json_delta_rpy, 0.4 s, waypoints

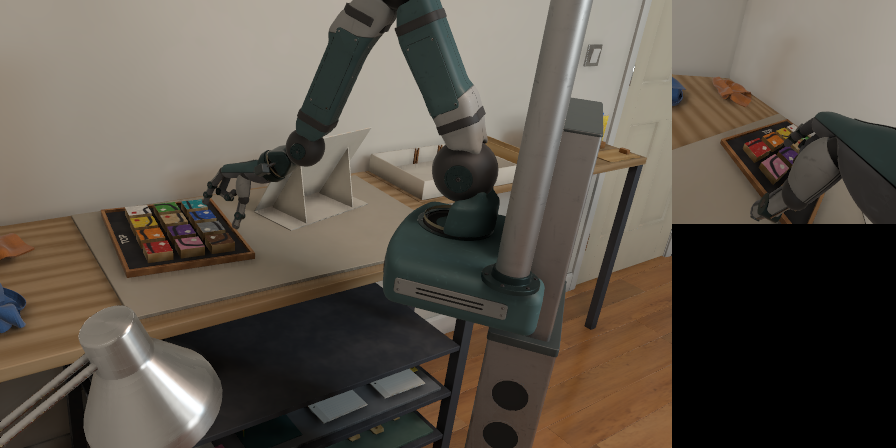R 539 16 162, 30 23 -93, 92 -34 21, 57, tips 15 -3 124, 15 96 126, 7 43 74. Base. Camera -82 1109 708, 29 -86 -41, -93 -35 8

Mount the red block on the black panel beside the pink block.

{"done": true}
